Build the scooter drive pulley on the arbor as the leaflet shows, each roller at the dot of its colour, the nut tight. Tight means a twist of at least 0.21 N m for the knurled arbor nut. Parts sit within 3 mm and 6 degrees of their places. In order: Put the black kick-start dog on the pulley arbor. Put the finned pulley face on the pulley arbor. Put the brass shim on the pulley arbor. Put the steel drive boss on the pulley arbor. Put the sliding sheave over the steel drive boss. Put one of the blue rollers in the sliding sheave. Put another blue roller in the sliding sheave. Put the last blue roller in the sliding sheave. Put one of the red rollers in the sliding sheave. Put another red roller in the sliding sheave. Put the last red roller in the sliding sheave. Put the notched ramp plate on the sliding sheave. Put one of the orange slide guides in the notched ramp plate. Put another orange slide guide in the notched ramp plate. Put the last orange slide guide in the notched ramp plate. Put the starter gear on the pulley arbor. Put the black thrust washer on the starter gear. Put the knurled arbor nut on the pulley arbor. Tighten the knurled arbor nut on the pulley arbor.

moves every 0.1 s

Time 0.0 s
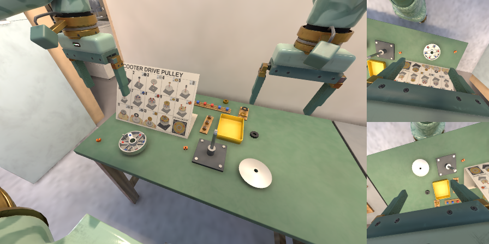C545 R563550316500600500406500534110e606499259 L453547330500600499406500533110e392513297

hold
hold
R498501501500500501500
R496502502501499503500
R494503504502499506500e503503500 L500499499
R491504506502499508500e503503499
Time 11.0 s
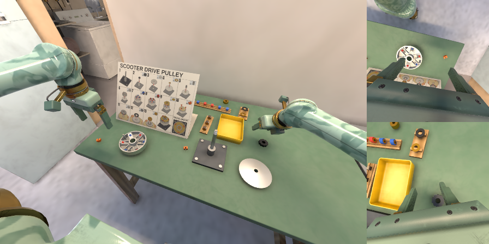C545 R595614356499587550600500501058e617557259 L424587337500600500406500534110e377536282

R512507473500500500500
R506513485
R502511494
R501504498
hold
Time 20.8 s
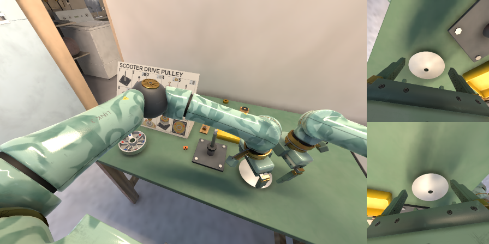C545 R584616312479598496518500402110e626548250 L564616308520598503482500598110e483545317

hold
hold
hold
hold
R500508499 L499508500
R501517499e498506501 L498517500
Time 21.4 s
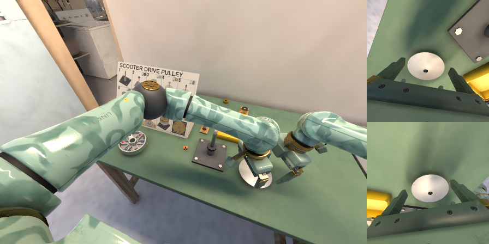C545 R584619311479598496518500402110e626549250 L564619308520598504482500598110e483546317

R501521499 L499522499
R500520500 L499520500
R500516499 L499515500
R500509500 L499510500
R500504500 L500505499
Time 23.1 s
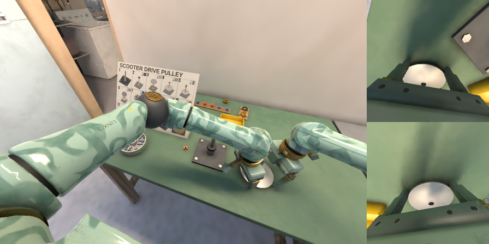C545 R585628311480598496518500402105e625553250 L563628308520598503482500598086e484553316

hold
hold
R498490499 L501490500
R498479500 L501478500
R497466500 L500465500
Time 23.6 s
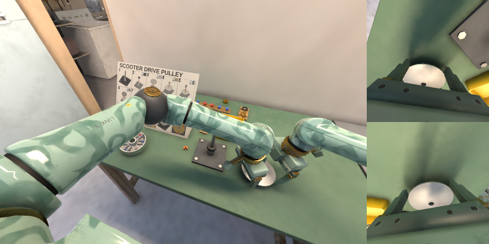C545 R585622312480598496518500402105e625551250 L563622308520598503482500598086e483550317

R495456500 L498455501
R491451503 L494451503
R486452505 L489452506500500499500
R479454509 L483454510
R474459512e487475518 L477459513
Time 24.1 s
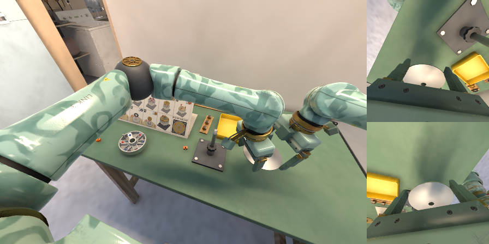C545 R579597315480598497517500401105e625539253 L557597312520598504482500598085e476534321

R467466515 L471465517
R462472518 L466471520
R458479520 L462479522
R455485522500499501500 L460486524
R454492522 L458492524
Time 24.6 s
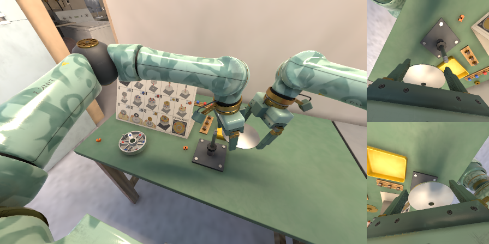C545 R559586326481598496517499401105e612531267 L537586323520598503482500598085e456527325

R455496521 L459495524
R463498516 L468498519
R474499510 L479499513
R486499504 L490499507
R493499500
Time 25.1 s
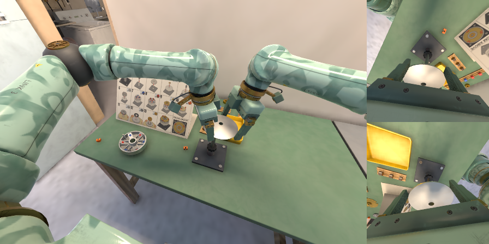C545 R546586334481598497517500401105e598531276 L524585330520598503483501599085e441528325

hold
hold
R494500498 L498500501501499499500
R491501498500499500500 L496502501501499498500
R491502498 L496503500
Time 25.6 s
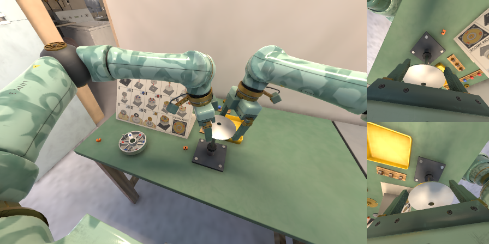C545 R545586334482598497517500402105e597531277 L522586330521598503483500598085e439529325

R492502498 L497502500
R494502498 L498502500501499499500
R495503498 L500503501
R496505498 L500506501
R496508498 L501508501
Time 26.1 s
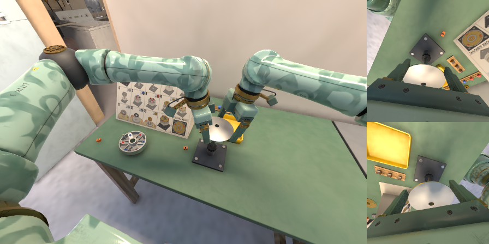C545 R543589334482598497518500402105e596532277 L521589330521598504483500598085e437530325

R497509498 L501509500
R497509497 L502509500
R497508497 L502508500
R497507498 L501507501
hold
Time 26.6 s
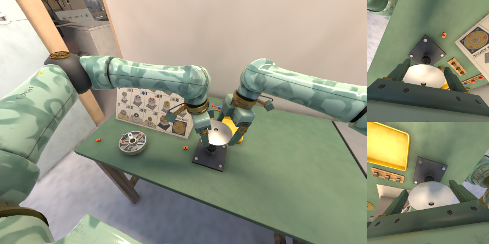C545 R543594334482598497518500402105e596535277 L521594330521598504483500598085e437533326

R497501498 L501501501
hold
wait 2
L502499500
R498500497500500500500 L502500500
R498501497 L502501500
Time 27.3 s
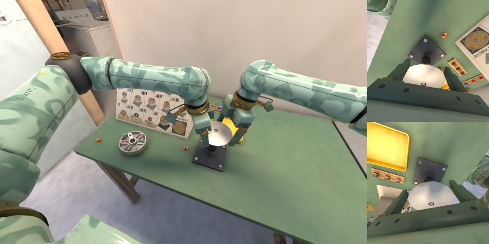C545 R544594333482598497517501401105e597535277 L521594330521598504483500598085e437534326

R497502498e499498501 L502502500
R497503498 L502503501
R497504498 L501504501
R497508498 L501508501
R497512498 L501512501
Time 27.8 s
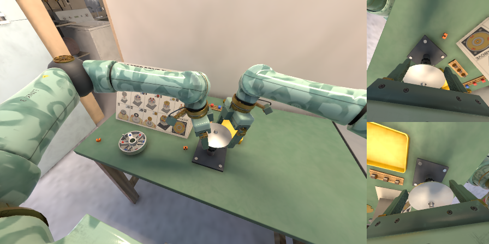C545 R544597333482598498517501401105e597536277 L521598329521598504483500598085e438535326

R497517498 L502517501
R497522498 L502522501
R496524498 L501523501
R496523498 L501523501
R497521498 L502521500
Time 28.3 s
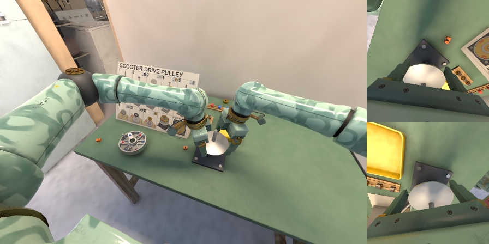C545 R544610333482598497517500402105e596543277 L521610329521598504483500599085e438543326

R497518498 L502518501
R497513498 L502513501
R496507498 L501507501
R496503498
hold
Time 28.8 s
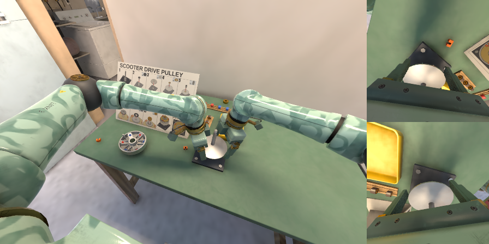C545 R544615333482598497518501402105e595547277 L521615329521598504483500599085e439546325

L502500501
hold
R497500498499499501510 L502500501500499499525
hold
hold
hold
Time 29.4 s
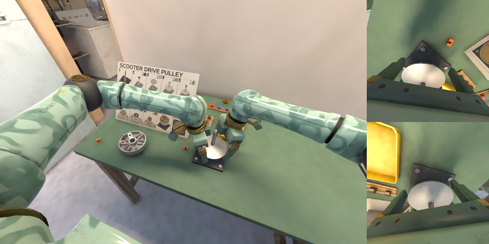C545 R543615333482598496518500402110e595547277 L522615330522597504482500598110e439547325

R499498499 L499498499
R500491500 L500490499
R500480500 L500480499
R500463499 L500463499
R500450499e503467500 L499448500
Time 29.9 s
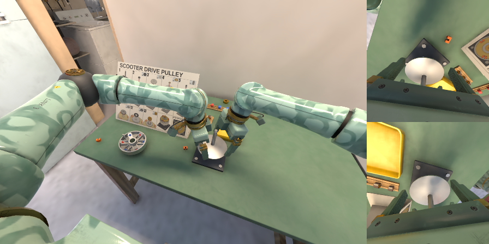C545 R543606333481598497518500402110e596542277 L522606330522597504482500598110e438541326

R500444499 L497442499
R500445499 L493444499
R500458499 L479459501500500501500
R500474499 L462476503500500503500
R499487500 L447489504499500504500
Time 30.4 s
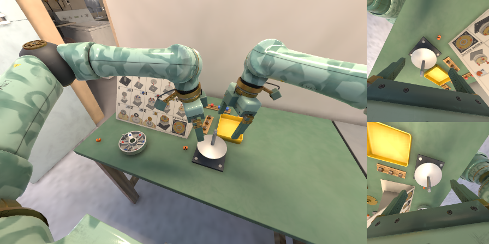C545 R543582333481598497518500402110e596527277 L512582331521598505482499598110e429527323

L438497505498500505500
L433500505499500505500
L432501505499500505500
L432501505499500506500
L433501505499500506500
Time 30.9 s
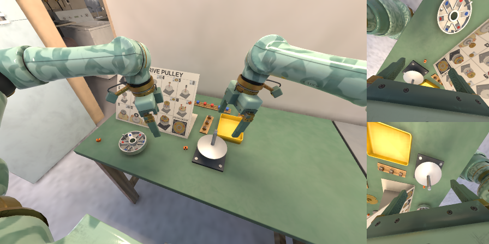C545 R543581333481598497518500402110e596527277 L477581333513599503482499598110e401529310

L433501505498500506500
L432501505498500506500
L432500505499500506500
L434500504499500505500
L438502504499500505500
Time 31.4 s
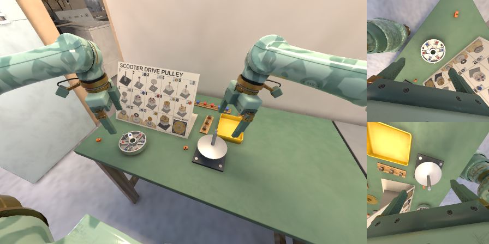C545 R543581333481598497518500402110e596527277 L442581336505600501482500598110e382534291

L444505504499500505500
L462510503
L481513501
L493509500500500502500
L498503500
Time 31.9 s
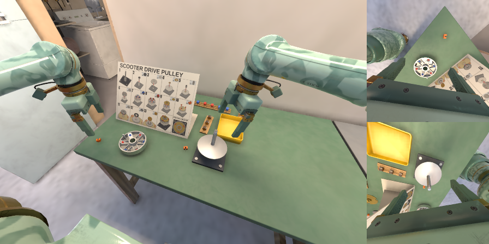C545 R543581333481598497518500402110e596527277 L424586337501600500482500598110e377537282

hold
hold
B501500502
B504498508
B508496516
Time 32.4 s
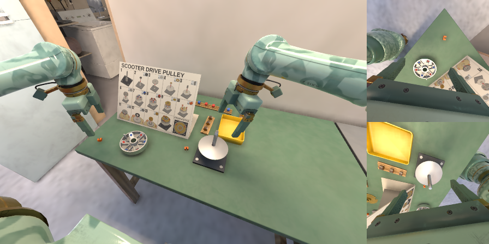C545 R543581333481598497518500402110e596527276 L424586337500600500482500598110e378537283

R501500500 B511495525
B515493532
B519491540
B521491545
B524490550
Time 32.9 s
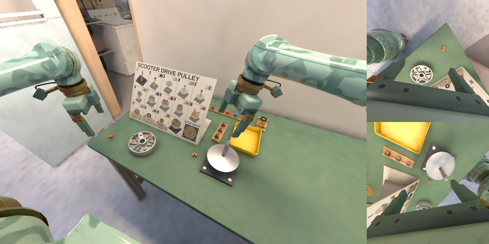C545 R543581333481598497518500402110e596527274 L424586337500600500482500598110e377537284

B525489554
B526489555
B527489555
B526489554
B525489553
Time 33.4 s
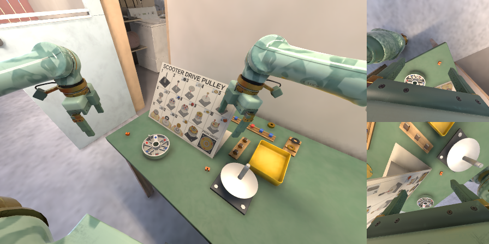C545 R543581333481598496518500402110e596527274 L424586337500600500482500598110e377537283

B523490549
B520491543
B517492537
B514493531
B510495522
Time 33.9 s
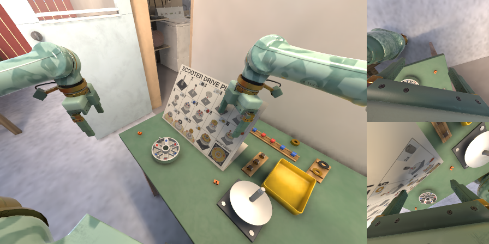C545 R543581333481598496518500402110e596527275 L424586337500600500482500598110e377537282

B506497513
hold
hold
R501499498500500500460
R504501492500503499460
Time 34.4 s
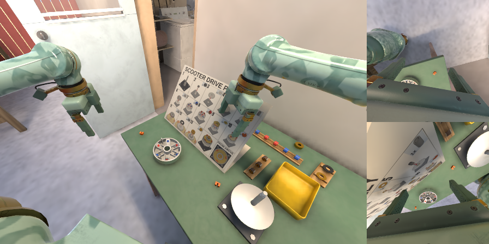C545 R543581333481598497517500402089e596527277 L424586337500600500482500598110e377537282

R509502483500507498460
R517503467499512497472
R524505454498517496500
R529506447498521494500
R532507444498522494500
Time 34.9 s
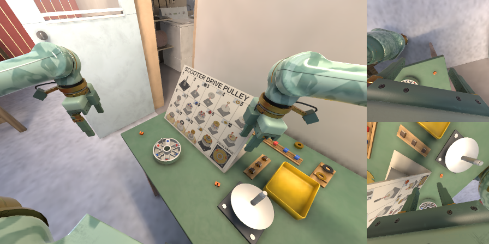C545 R555584311489599500487499401046e612522265 L424586337500600500482500598110e377537282

R536508445497524494500
R540508448496526493500
R546509453495528493500
R552509460494529493500
R558510473494530493500
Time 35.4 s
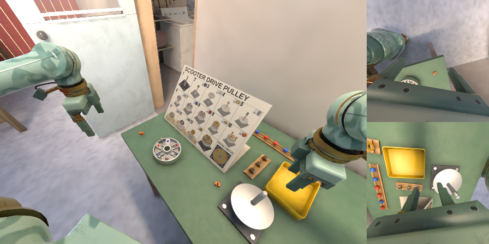C545 R580589286500600496440497420046e629518242 L424586337500600500482500598110e377537282

R562510486493531493500e514500468
R563509501493529494500e506500483
R563508515493527494500
R559510524493524495500
R557512529494523496500
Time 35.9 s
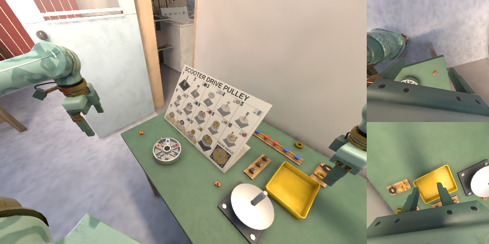C545 R612594292504598482408496460046e633519235 L424586337500600500482500598110e377537282

R554518528495521496500
R551526527495520496500e491524529
R541536522497516497500
R529543515498511498500
R516535508499506498500
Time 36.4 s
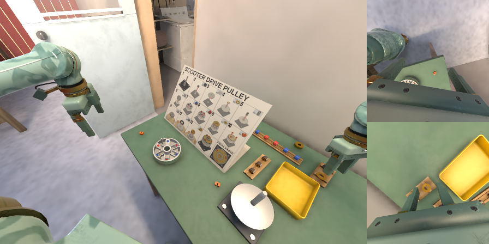C545 R634611303501596473401498489046e627532249 L424586337500600500482500598110e377537282

R506524504
R501512501
R500504500
hold
hold
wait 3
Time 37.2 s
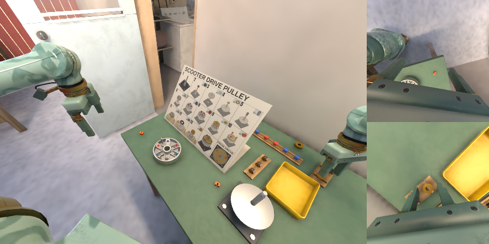C545 R635616304503596474401500490046e626536251 L424586337500600500482500598110e377537282

R500500500
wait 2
R499499500
hold
R500500500
R501506500
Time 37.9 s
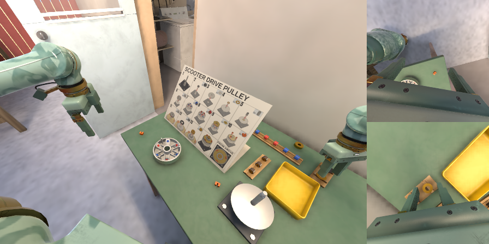C545 R635616304503597474401500490046e626536251 L424586337500600500482500598110e377537282

R502511500
R502515500
R502516500
R501512500
R500505500
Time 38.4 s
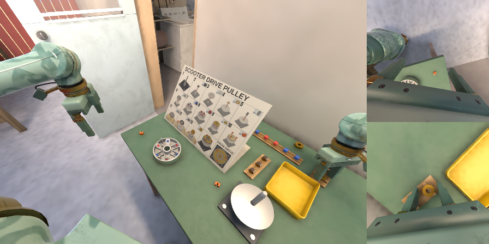C545 R636624304503596474401500490046e625541253 L424586337500600500482500598110e377537282

hold
hold
hold
R500500500500500500460
R500500500500500500460
R500500499500500500463
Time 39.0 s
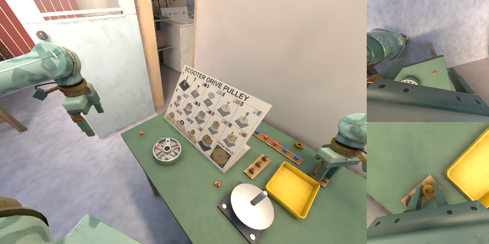C545 R636624304503596474401500490029e625541253 L424586337500600500482500598110e377537282

hold
hold
hold
R499491500
R497481499500501500500
R489469496500504500500
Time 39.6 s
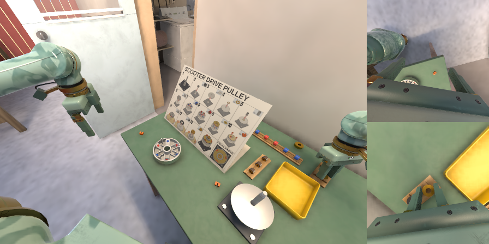C545 R635620304503597474400500490029e626539252 L424586337500600500482500598110e377537282

R479461492500508500500
R463464487500513501500
R449472482499517501500
R443476480499520501500
R441478480499521501500
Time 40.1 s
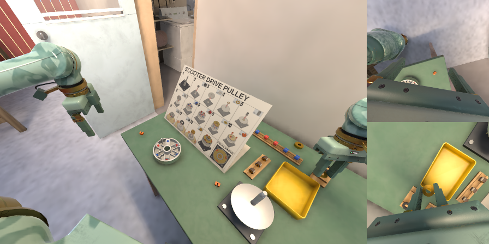C545 R614603297497597475401501516029e630526244 L424586337500600500482500598110e377537282

R441478480499521501500
R442478480499520502500
R441478480500520502500
R440478480500521501500
R441479480499521501500
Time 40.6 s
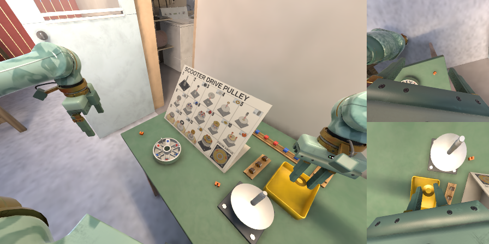C545 R582592286487597479415500552029e628514242 L424586337500600500482500598110e377537282

R442479481499520502500
R447482482499518502500
R454486484499516501500
R469495489500511501500
R484504495500505501500
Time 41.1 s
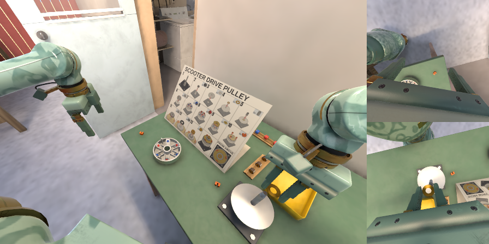C545 R557584278481597483434501575029e621504247 L424586337500600500482500598110e377537282

R494505498500502501500
hold
R499500500
hold
hold
